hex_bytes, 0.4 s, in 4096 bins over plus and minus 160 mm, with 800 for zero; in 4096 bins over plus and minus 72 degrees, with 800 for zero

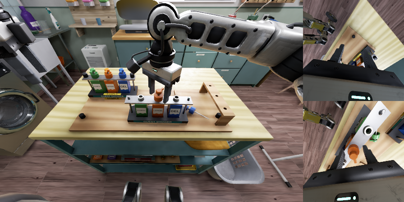R 26 246 270, 0 100 0, -72 0 70, 56. L -325 152 257, -1 100 0, -42 -1 91, 56. Base. Head 5 46. Camera 396, 0 72 70, 100 0 0

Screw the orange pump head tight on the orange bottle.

8008008007FF7FF7EEBD18008008008008008007E8800800800800800
